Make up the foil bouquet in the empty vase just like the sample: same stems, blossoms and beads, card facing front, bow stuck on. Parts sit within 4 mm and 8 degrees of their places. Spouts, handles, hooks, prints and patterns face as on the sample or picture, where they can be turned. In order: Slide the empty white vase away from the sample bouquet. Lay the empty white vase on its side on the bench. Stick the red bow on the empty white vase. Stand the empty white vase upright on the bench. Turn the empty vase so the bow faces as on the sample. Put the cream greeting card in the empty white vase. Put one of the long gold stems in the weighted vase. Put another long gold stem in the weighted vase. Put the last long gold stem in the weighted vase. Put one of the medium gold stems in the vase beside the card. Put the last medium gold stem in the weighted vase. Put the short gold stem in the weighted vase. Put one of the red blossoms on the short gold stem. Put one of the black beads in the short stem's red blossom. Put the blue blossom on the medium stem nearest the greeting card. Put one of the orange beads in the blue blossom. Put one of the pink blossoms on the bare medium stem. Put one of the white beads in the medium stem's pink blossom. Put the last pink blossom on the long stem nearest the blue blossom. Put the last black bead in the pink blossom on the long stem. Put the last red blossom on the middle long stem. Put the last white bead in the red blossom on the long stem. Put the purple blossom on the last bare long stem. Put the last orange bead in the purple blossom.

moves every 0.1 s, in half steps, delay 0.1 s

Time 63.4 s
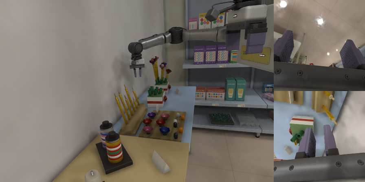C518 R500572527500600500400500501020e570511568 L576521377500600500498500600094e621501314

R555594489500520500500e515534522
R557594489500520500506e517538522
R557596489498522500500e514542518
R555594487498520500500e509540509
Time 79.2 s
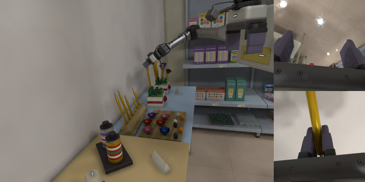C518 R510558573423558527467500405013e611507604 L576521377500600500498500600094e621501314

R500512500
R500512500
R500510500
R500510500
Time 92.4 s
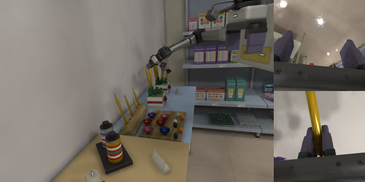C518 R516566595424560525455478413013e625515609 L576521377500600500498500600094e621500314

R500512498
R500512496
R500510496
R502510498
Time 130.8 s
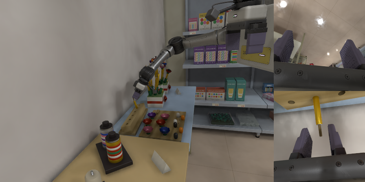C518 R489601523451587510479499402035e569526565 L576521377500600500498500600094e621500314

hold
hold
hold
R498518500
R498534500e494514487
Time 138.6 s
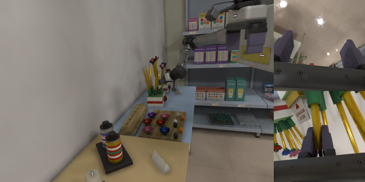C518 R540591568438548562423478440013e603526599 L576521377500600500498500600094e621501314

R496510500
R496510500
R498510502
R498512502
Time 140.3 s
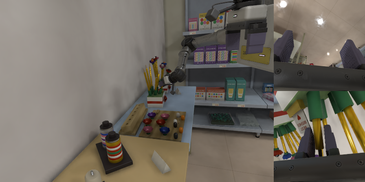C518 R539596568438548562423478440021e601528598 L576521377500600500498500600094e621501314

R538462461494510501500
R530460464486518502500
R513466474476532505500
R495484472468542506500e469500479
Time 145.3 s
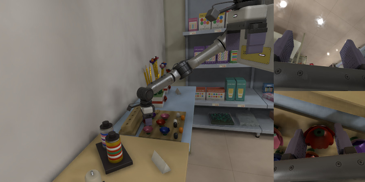C518 R506628481500600500481500598055e570563528 L576521377500600500498500600094e621500314

R500500500500500500497
hold
hold
R500500500500500500497
hold
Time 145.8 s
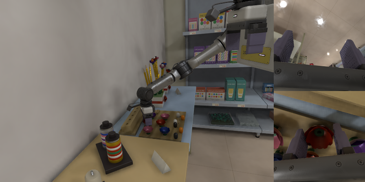C518 R506628481500600500481500598051e570563527 L576521377500600500498500600094e621500314

R500488500e497492510
R500466502500500500497e492484521
R510448513500500502500
R526442533500502504500
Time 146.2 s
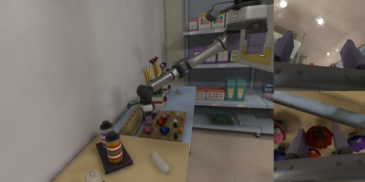C518 R507622482499600500481500598048e569561533 L576521377500600500498500600094e621501314

R547444555501502508500
R563448575501504510497
R573450586503506512496
R575452588503504512500
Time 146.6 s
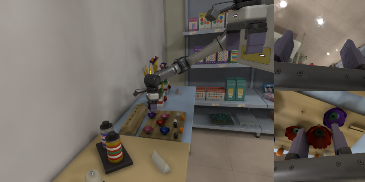C518 R519610497491600502484497599045e577559557 L576521377500600500498500600094e621501314

R573452588501504512500e562474612
R569450592501506512500
R562448597503506512500
R556448600503504512500
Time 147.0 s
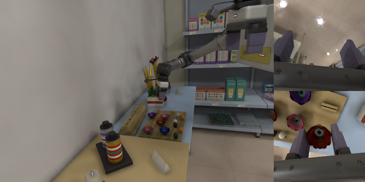C518 R534598518481598504488494599044e591553581 L576521377500600500498500600094e621500314

R550448601503504512500
R543448606503504512500
R537448608503504512500
R533448609501504512500
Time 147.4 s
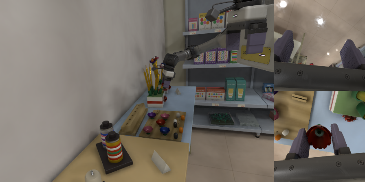C518 R543587541472596507492490599044e610541599 L576521377500600500498500600094e621500314

R530450603501506512500
R527456595503504510500
R519474572503502508500
R503502540
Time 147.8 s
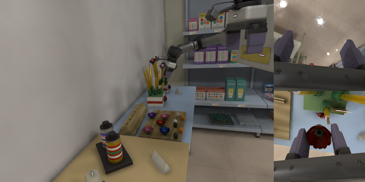C518 R548578560465593509496489599044e624530608 L576521377500600500498500600094e621500314

R496514515500502502500
R496510502
hold
hold
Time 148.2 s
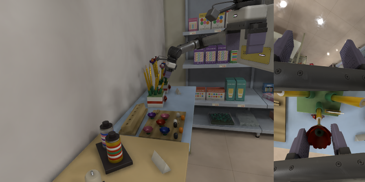C518 R548580563464593509497489599044e628527609 L576521377500600500498500600094e621500314

hold
R496502498500500498500
R496504498502500496500
R496506498
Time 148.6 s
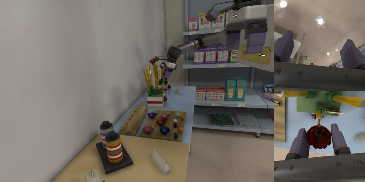C518 R547580563466593510496488599044e627528609 L576521377500600500498500600094e621500314

R496506498
R498504500
hold
hold
R502500502500502500500
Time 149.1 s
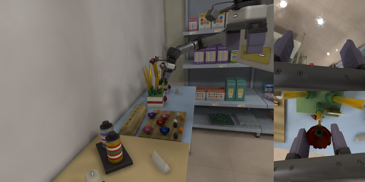C518 R547581563466593510496488599044e627529609 L576521377500600500498500600094e621500314

R504500502
hold
hold
hold
R498500498500500498500
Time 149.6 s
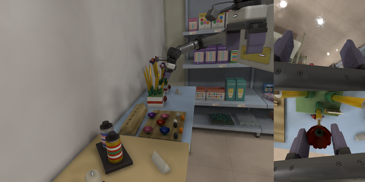C518 R547581563466593510497488599044e627528609 L576521377500600500498500600094e621500314

hold
R498500498
hold
R500502500
hold
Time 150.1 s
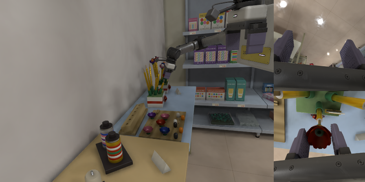C518 R547581563467594510497488599044e626529608 L576521377500600500498500600094e621500314

hold
hold
R498506500
R496510502
R496508500
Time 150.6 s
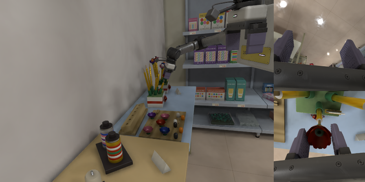C518 R547582563467594510497488599044e626529608 L576521377500600500498500600094e621500314

hold
hold
R500504500
R498504500
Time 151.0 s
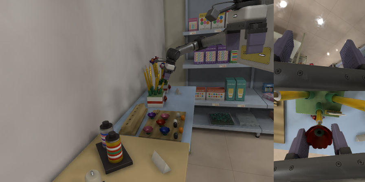C518 R546583563467594510497488599048e626530608 L576521377500600500498500600094e621500314

hold
R500500500500500500497
hold
hold
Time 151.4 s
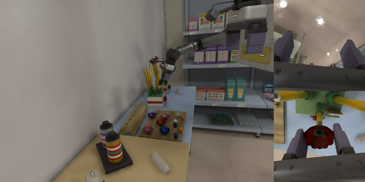C518 R546583563467594510497488599053e626530608 L576521377500600500498500600094e621500314

R500500500500500500497
R500500500500500500509
R500500500500500500509
hold
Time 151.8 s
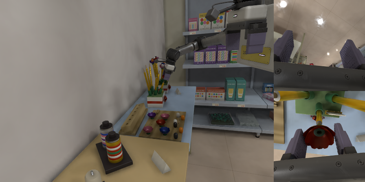C518 R546583563467594510497488599057e626530608 L576521377500600500498500600094e621500314

R500500500500500500509
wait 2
R496508500
R494518503
R494520503
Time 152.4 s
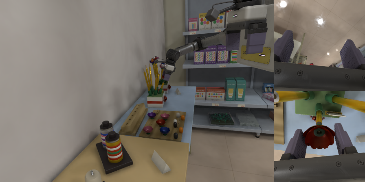C518 R546585563467594510497488599057e625531608 L576521377500600500498500600094e621500314

R494518503
R494510503
hold
hold
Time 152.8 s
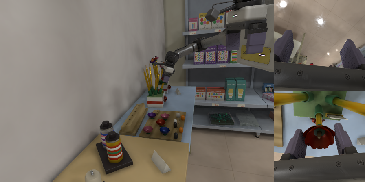C518 R545587564467594510497488599057e625532607 L576521377500600500498500600094e621500314

hold
R500500498500500500511
hold
R500500500
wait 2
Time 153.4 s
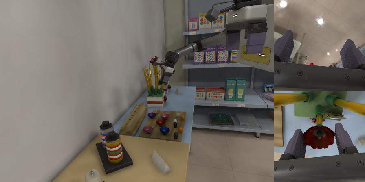C518 R545588563467594510497488599063e624532607 L576521377500600500498500600094e621500314

hold
R504490498
R512470497
R519462478500500498497
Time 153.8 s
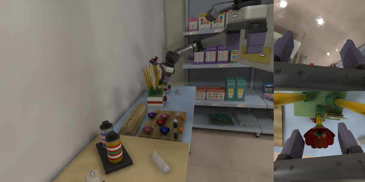C518 R545587563467594510497488599068e625531608 L576521377500600500498500600094e621500314

R526470447500502496500e483500496
R528488416497504494500e462516486
R528502396495506493500
R525514384495506491497
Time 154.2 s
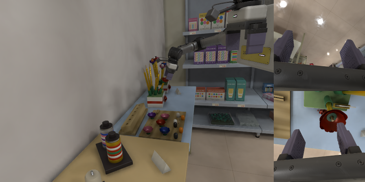C518 R550580553469595510498489599065e621531607 L576521377500600500498500600094e621501314

R514524382497506490500
R503532385497508490497
R493540388495508491500
R487544389495506493497
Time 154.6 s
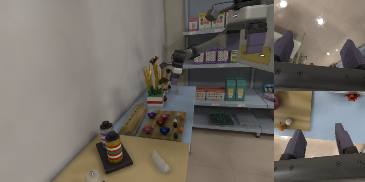C518 R554585527476597509503491600059e604545595 L576521377500600500498500600094e621501314

R485546389495506493500e429554414
R483546389495506491497
R481544391495506491500
R483544391495506493497
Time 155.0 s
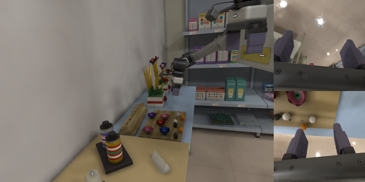C518 R551597500484599506508495600053e586561570 L576521377500600500498500600094e621501314

R483546391495506493500
R483546391495506493497
R483546391495506493500
R481546391495508493497e476522396
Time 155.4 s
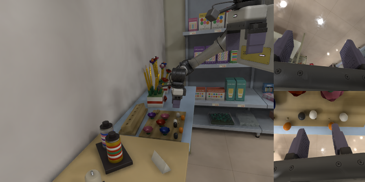C518 R547607475491600504513497599047e579570547 L576521377500600500498500600094e621501314

R481544391495508493500e480516396
R482542395495506493497e486514397
R485540403495506495500e492510402
R487532421497504494497
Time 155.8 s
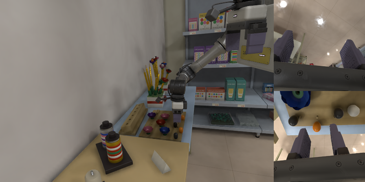C518 R544617451498600502518499598041e576573524 L576521377500600500498500600094e621501314

R491522445498502496500
R494514470
R497506490498502500500
hold
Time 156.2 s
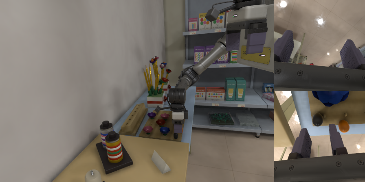C518 R543621441500600501520499598038e577573515 L576521377500600500498500600094e621500314

hold
hold
R491512505
R483524506
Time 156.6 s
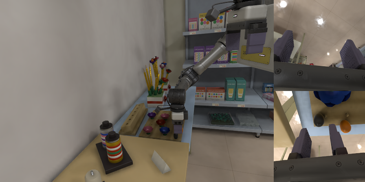C518 R542621441500600500521500598038e577573515 L576521377500600500498500600094e621500314

R486528504
R494526503
R498516502
R500506500
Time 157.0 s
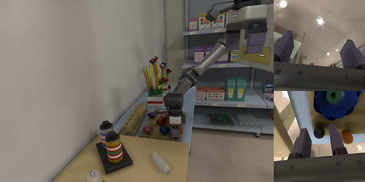C518 R540627442500600500521500598038e578574514 L576521377500600500498500600094e621500314

hold
R500500500500498500497
hold
R500500500500500500500
R500500500
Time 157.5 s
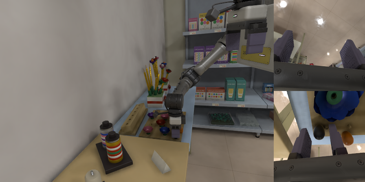C518 R540627442500600500520500598038e578574514 L576521377500600500498500600094e621500314

R500500500500500500497
R500500500500500500497
hold
R500500500500500500497
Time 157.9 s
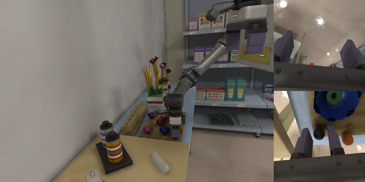C518 R540627442500600500520500598032e578574514 L576521377500600500498500600094e621500314

hold
R500500500500500500497
hold
R500500500500500500497
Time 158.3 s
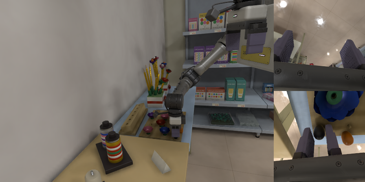C518 R540627442500600500520500598026e578574514 L576521377500600500498500600094e621500314

hold
R500500500500500500497
hold
R500500500500500500497
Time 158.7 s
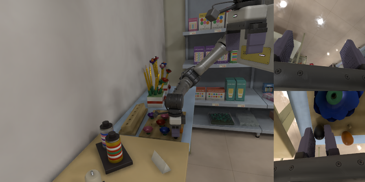C518 R540627442500600500520500598021e578574514 L576521377500600500498500600094e621500314

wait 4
R500478502
R501454506
R502444530502498502500
R505446560503496506500
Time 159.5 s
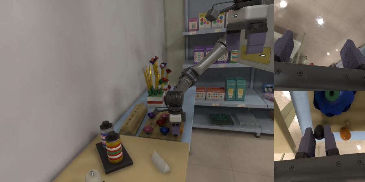C518 R540621443500600500520500598021e576572518 L576521377500600500498500600094e621500314

R509452590503496508500e497486593
R511456607505494507500e503482608
R512458615505492507500e511480611
R512458615505492507500e519476611
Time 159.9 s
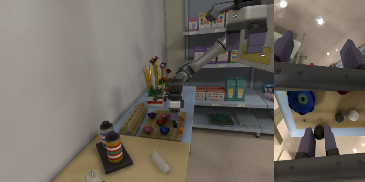C518 R541610463493600502516499599021e576569540 L576521377500600500498500600094e621501314

R512458615505494507500e525472610
R512458615505494509500e531468607
R512458615505492509500
R512458615505492507500
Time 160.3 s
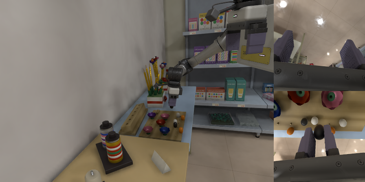C518 R543602485487599505511497599021e581564558 L576521377500600500498500600094e621501314

R512458615503494508500
R511458613503494510500
R511458613505492509500
R511458613505492507500
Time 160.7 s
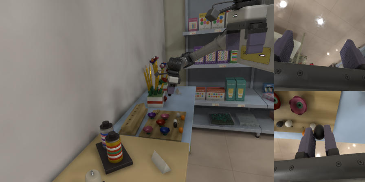C518 R546591514478597506505495600021e596552586 L576521377500600500498500600094e621501314

R509458614505494507500e574434580
R512458615505494509500
R512456615505494509500
R511458611505494507500
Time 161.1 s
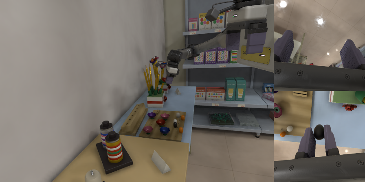C518 R547583536472596508501492600021e608541599 L576521377500600500498500600094e621500314

R508464602503494508500
R506472588503494508500
R501494558503496506500
R493514527
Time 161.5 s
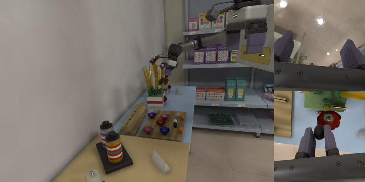C518 R549574561465593510497489599021e628526609 L576521377500600500498500600094e621500314

R493514507
hold
hold
R500508500500500502500
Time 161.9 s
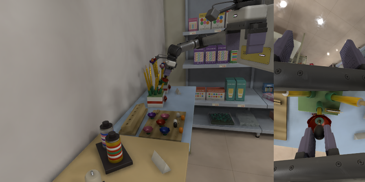C518 R548576563465593509496488599021e628526609 L576521377500600500498500600094e621500314

R498516500500500504500
R498518502
R496514502
R494514501
